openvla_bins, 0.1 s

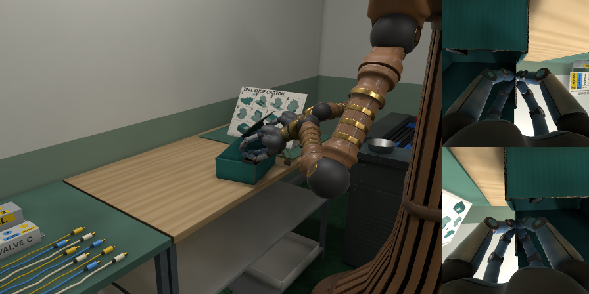R 208 -57 1678, -78 32 54, -63 -45 -64, 1, tips 0 -11 178, 12 0 177, 1 10 178, -10 -1 177. L 100 14 1476, -79 33 52, 1 86 -51, 11, tips 0 16 178, 16 -1 178, 1 -15 177, -15 1 176. Base. Camera 642, -1 -94 -33

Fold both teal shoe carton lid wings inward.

128 128 128 128 128 128 0 129 129 128 128 128 128 127 128 127 128 128 128 128 128 128 128 128 128 43 128 130 128 128 128 128 128 128 128 126 128 128 128 128 128
